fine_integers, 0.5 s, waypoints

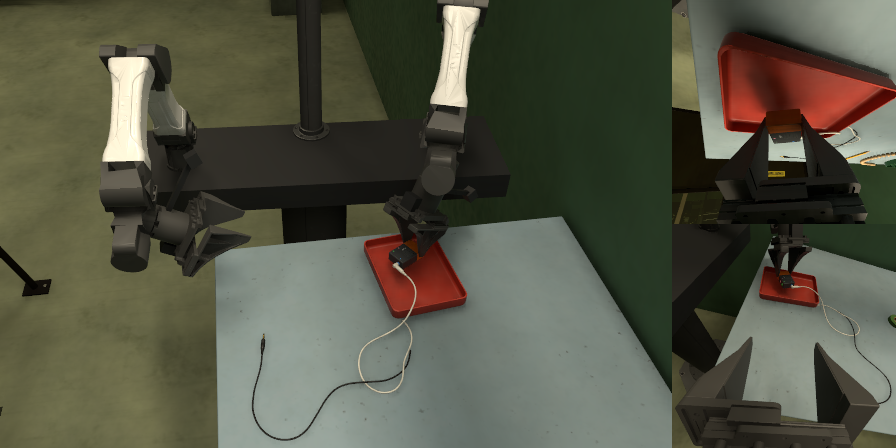R 417 -149 177, -8 85 -52, 98 16 11, 75. L 367 182 50, 29 -40 -87, 83 56 2, 39. Camera 1284 -59 944, -74 7 -67, 9 100 0
41663,-14902,17685,-14137,-17680,-9140,7477,36667,18195,5048,12507,23541,-3053,3915

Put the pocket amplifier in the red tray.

41682,-14895,17682,-14146,-17682,-9152,7475,36834,18193,2180,12457,23416,-2963,3443
